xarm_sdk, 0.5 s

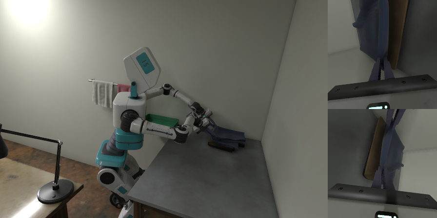R 677 29 79, 77 14 -62, 64 -21 74, 7. L 750 203 78, 74 -6 -67, -66 13 -74, 11. Base. Camera 143 -1327 751, 9 94 -32, 100 -8 6
right.set_servo_cartesian([676.7, 29.5, 78.6, 130.2, -14.7, 88.5])
right.set_gripper_position(46)
left.set_servo_cartesian([750.3, 203.0, 77.7, -132.5, 3.2, -97.7])
left.set_gripper_position(72)
base.move(0.0, 0.0, 0.0)

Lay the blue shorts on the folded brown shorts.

right.set_servo_cartesian([666.2, 35.4, 72.8, 131.6, -15.2, 88.2])
right.set_gripper_position(37)
left.set_servo_cartesian([740.3, 208.0, 70.8, -133.9, 3.6, -97.7])
left.set_gripper_position(42)
base.move(0.1, 0.0, 0.0)
